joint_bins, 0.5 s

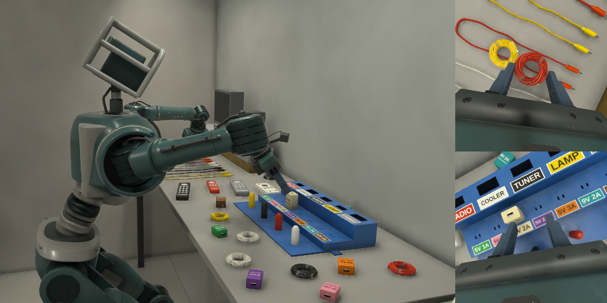R joints 113 40 -105 117 70 -81 92, 503 -160 101, 56 -13 -82, -23 -97 0, 50. L joints 117 75 -121 71 -110 91 -82, 418 668 58, -10 46 -88, 98 22 1, 56. Torso joints 244. Base. Camera -78 -1346 463, 31 93 -19, 95 -31 2

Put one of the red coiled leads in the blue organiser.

138 149 133 103 182 100 127 116 137 145 142 224 121 144 131 107 128 128 128 128
